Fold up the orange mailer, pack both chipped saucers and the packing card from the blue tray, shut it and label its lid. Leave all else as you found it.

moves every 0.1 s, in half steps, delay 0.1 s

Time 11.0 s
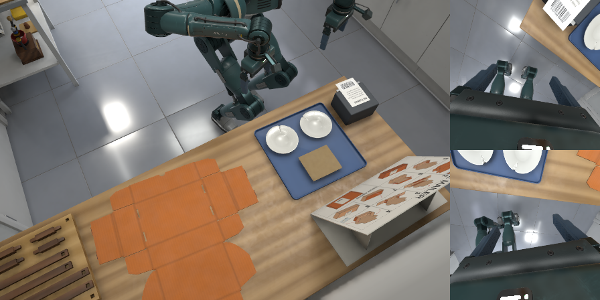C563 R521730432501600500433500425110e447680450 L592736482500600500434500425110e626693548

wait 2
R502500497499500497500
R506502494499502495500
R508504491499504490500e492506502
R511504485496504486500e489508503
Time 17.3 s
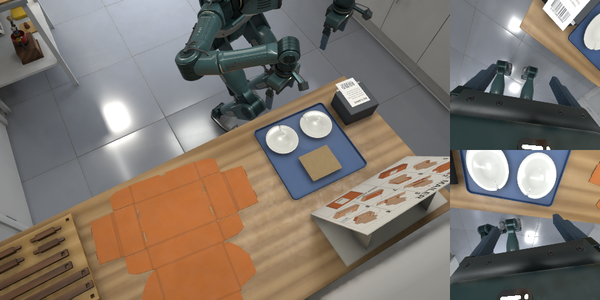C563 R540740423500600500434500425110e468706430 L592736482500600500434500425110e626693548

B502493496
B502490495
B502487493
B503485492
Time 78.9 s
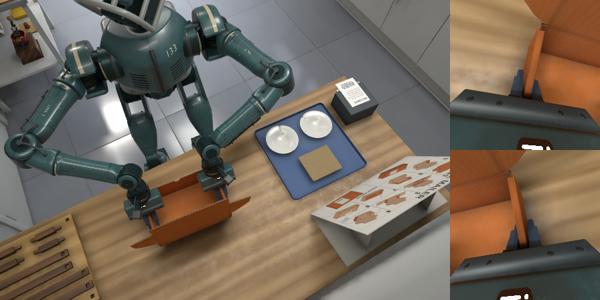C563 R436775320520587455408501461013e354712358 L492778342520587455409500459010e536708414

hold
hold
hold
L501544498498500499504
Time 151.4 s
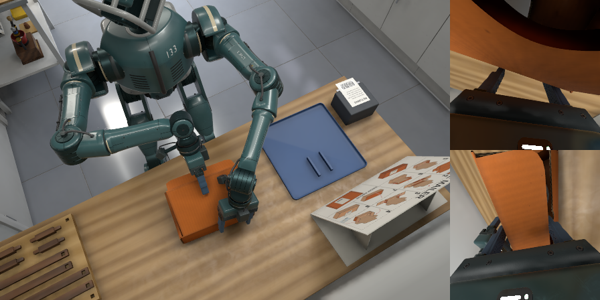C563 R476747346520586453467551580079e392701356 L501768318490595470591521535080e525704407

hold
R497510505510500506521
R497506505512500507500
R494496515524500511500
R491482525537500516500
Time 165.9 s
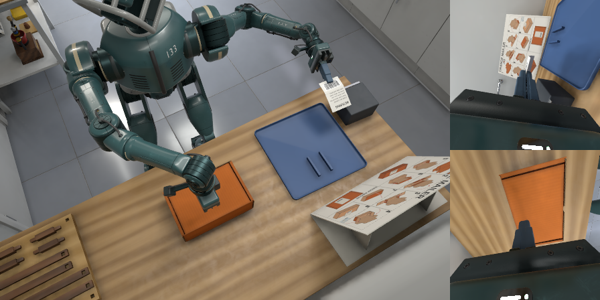C563 R480739330499600501454498589000e416700366 L584743435525511404495599510000e513754534

L437502413492498502500e533456507
L438502412495498501500e550450496
L438500412495498501500
L438498412492498502500
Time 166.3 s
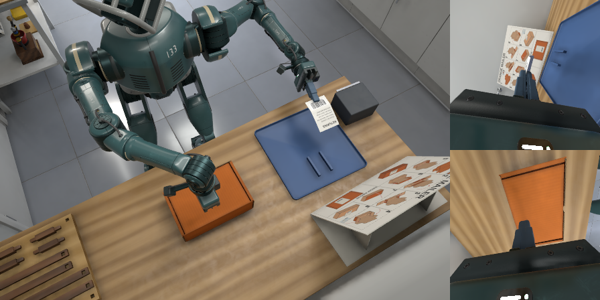C563 R480739330499600501454498589000e416700366 L570743415527506404493600504000e521743536

L438498412492498502500
L438500412492498502500
L438502414493498501500
L436502418496498500500
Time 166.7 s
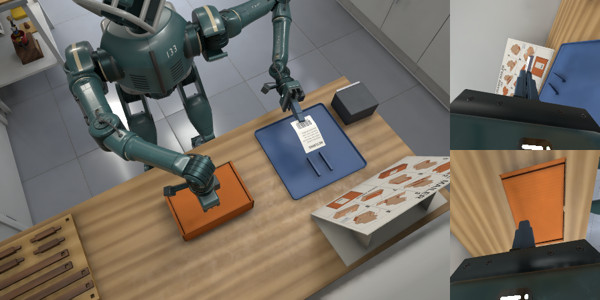C563 R480739330499600501454498589000e416700366 L556743395527500404492600498000e544723523

L433502423497498501500
L427500426497498501500
Re500500500 L424502431e542490358
L419504436
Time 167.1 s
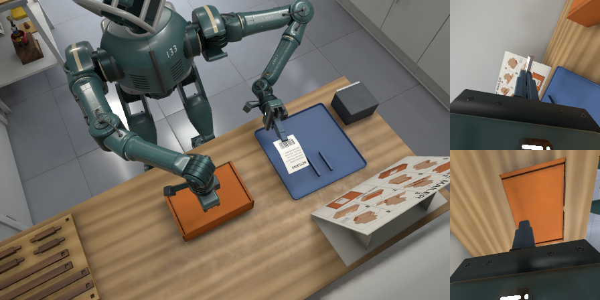C563 R480739330499600501454498589000e416700366 L540743378528498404492600495000e560718494

L416504441504500500500
L411502447505500499500
L408504452507500499500
L405506457510500499500e467502364
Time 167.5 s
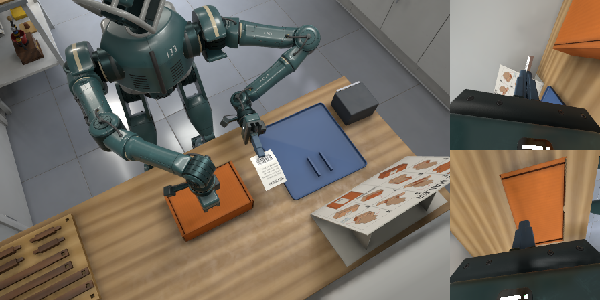C563 R480739330499600501454498589000e416700366 L521744365529501404492600498000e563718464

L402508462511500497500e455502369
L398508465511500497500e446508377
L395508466510502499500e432514385
L395508466510502499500e426512396
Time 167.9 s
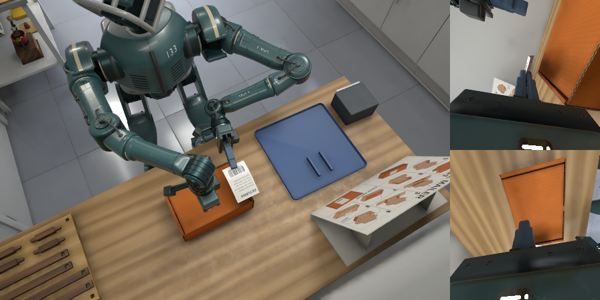C563 R480739330499600501454498589000e416700366 L498746357529508405493600506000e553720434

L398508465513502498500e419514408
L400506466513502498500e419508420
L411506470510502499500
L444504482
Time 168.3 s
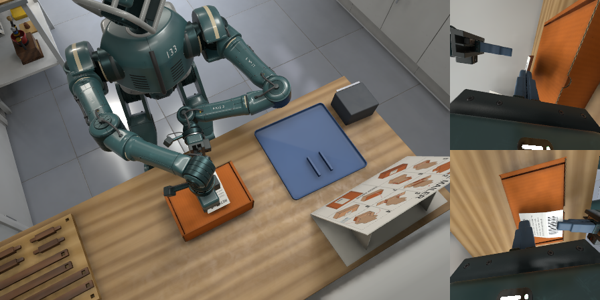C563 R480739330499600501454498589000e416700366 L476748349528516405495599515000e536722413

L476500493
L494500499
hold
hold
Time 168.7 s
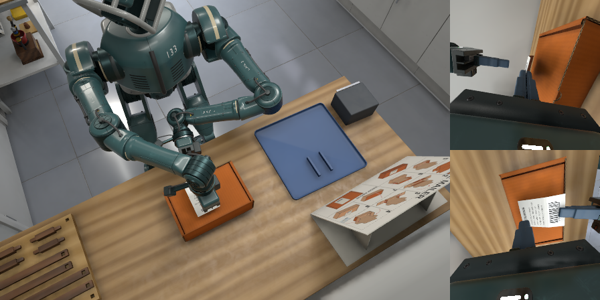C563 R480739330499600501454498589000e416700366 L471748347528517405495599516000e529724408

hold
R499520502 L499520502500498500500
R501542503 L496540502500494500500
R499550502498498499500 L496546500
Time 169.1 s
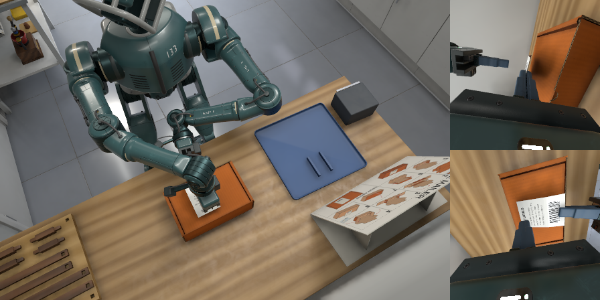C563 R480742330499600501454498589000e416701365 L471751348529517406495599516000e528725408

R499548502 L500542500
R500546504 L500526500
R500544504 L500508500
R501540503499500497500
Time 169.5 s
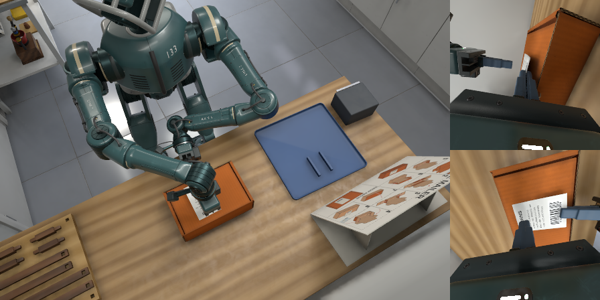C563 R480753331500600500453499588000e413706362 L470758347530517406494599516000e526730408

R499532502
R499528502
R499522502 L500500500
R499514502
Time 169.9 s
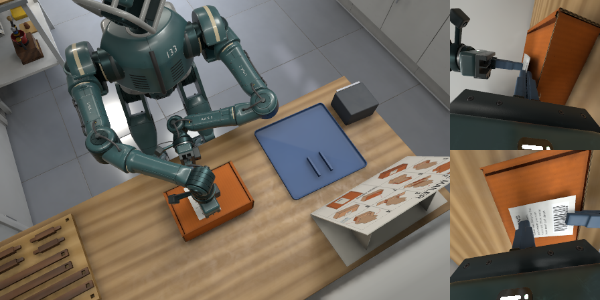C563 R479760331501600500453500588000e411710361 L470758348530517406494599516000e526730408

hold
hold
L500496500501500498512
L499494502e498488496
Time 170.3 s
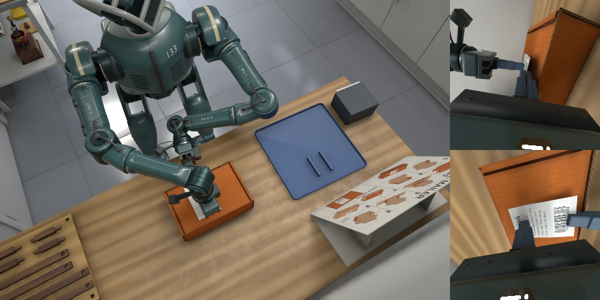C563 R479760331501600500453501588000e410711361 L470758348530517406494599516000e526730408

R500504500 L494492510
L489494524
L479492541502510501500
R499502502 L474488550502520501500
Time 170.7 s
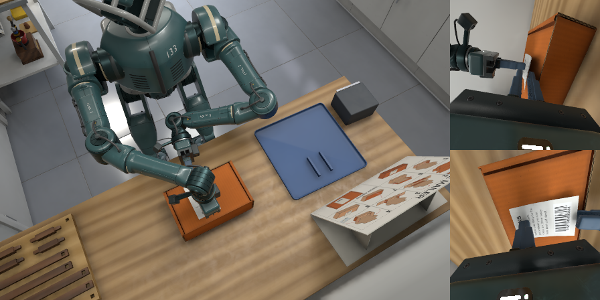C563 R479760331501600500453501588000e410711361 L468757351529517406495599516012e525729407

R495492509 L473486551500522500500
R490480517 L475482548500520500500e511486504
R484482528 L481470537500516500500e511474501
R482494536 L488464525498512499500
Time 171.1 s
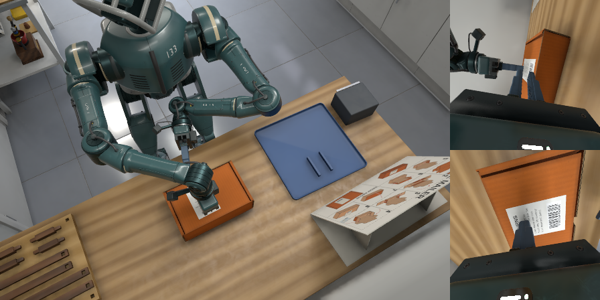C563 R478758334501600500453500588000e408710360 L463753362514518403497598518012e528727408

R485512526 L494476510
R492526514
R497524505
L500500500
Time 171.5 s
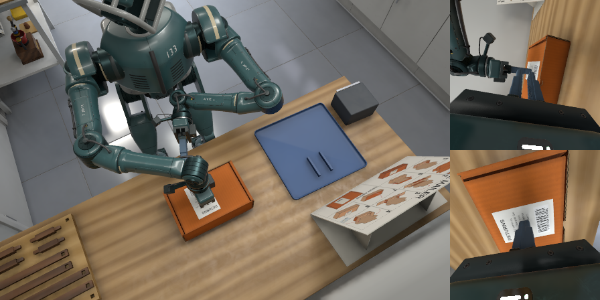C563 R475760339501600500453501588000e403711358 L462748364510517402498599517012e529724409

R494496510
R488482521
R482480531
R480494539
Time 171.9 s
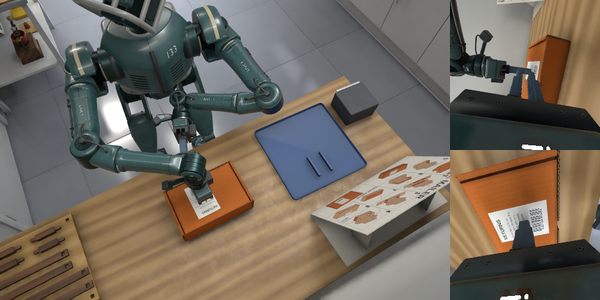C563 R474758342501600500453501588000e401710357 L462748364510517402498599517012e529724409

R486514529
R492526514
R497522505
R499512502
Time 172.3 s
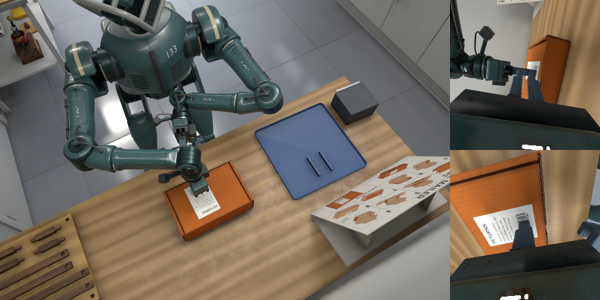C563 R471761347501600499453501588000e396711356 L462748364510517402498599517012e529724409

hold
hold
R495470497502500501540 L499490502505500503538
R487430490502500501540 L498478503510500506500
R467420470502500501540 L497472505512500507500
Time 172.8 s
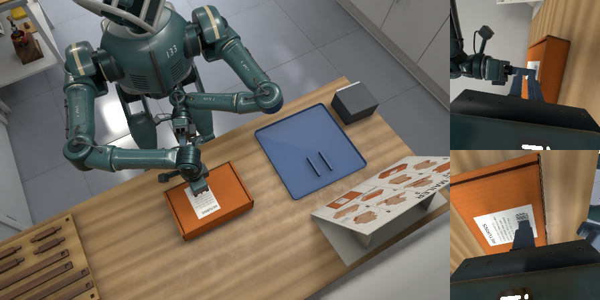C563 R471759347501600500453501588000e396710356 L462748364510519402497598518012e529724409

R444438452501500503540 L497474505512500507500
R432452441500500500533 L496476502513500505500
R427458438500500500500 L497474505513500505500
R425460434 L496474507510500506500
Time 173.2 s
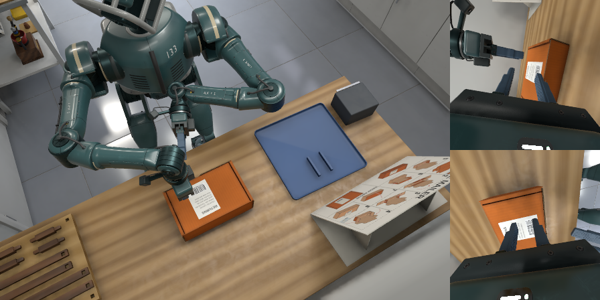C563 R460744337501600500453500588035e388703355 L461742365509529405493596528048e530721409

R430462437 L497478505510500506500
R457476462 L499486502
R485492489
R500500500
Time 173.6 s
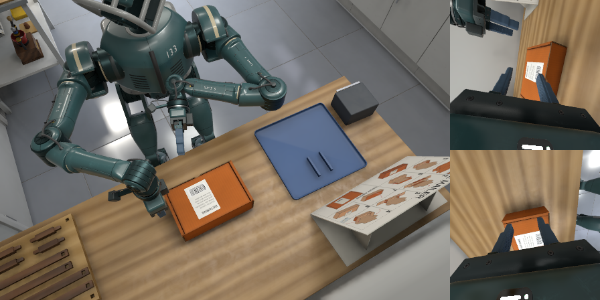C563 R446736325501600500453500588050e379701355 L460737366508536407489593535050e531719409

L500500500
hold
hold
hold
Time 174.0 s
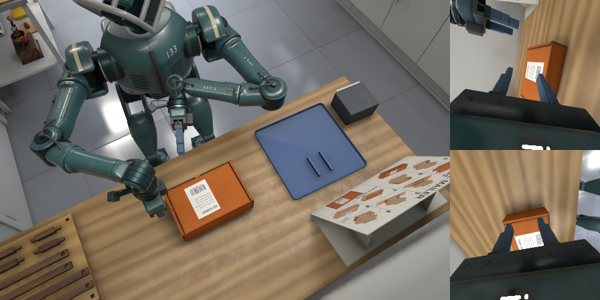C563 R446736325500600500453500588050e379700355 L460737366508536407489593535050e531719409

hold
hold
hold
hold
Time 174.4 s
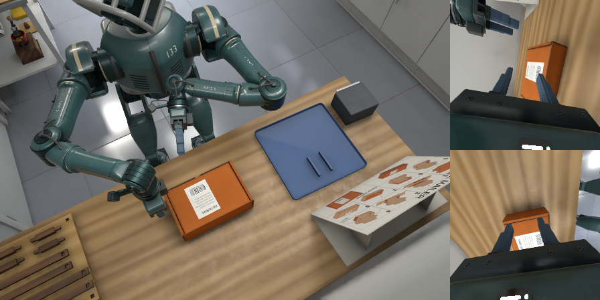C563 R446736325500600500453500588050e379700355 L460737366508536407489593535050e531719409

done
